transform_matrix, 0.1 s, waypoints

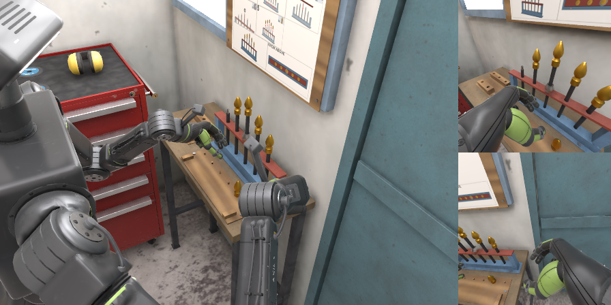R 476 -137 239, 12 67 -74, 98 -18 0, 40, tips 15 19 124, 24 75 125, 6 74 125, -10 40 66, -22 39 60. L 496 164 147, 51 -38 -77, -60 -80 0, 38, tips 15 -20 124, 24 -73 126, 6 -73 125, -10 -40 66, -21 -39 60. Base. Camera 78 -614 818, 39 69 -61, 87 -49 1
right matrix: 0.134 0.983 0.123 0.476 0.724 -0.182 0.666 -0.137 0.677 -0.001 -0.736 0.239; gripper: 0.040; thumb: 0.015 0.019 0.124; index: 0.024 0.075 0.125; middle: 0.006 0.074 0.125; ring: -0.010 0.040 0.066; little: -0.022 0.039 0.060
left matrix: 0.618 -0.596 0.513 0.496 -0.459 -0.803 -0.379 0.164 0.638 -0.002 -0.770 0.147; gripper: 0.038; thumb: 0.015 -0.020 0.124; index: 0.024 -0.073 0.126; middle: 0.006 -0.073 0.125; ring: -0.010 -0.040 0.066; little: -0.021 -0.039 0.060
base: 0.000 0.000 0.000

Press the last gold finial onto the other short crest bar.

right matrix: 0.138 0.983 0.118 0.476 0.727 -0.182 0.662 -0.137 0.672 -0.005 -0.740 0.239; gripper: 0.041; thumb: 0.016 0.019 0.124; little: -0.021 0.039 0.060
left matrix: 0.620 -0.596 0.510 0.488 -0.460 -0.803 -0.379 0.127 0.636 0.001 -0.772 0.094; gripper: 0.039
base: 0.000 0.000 -0.001
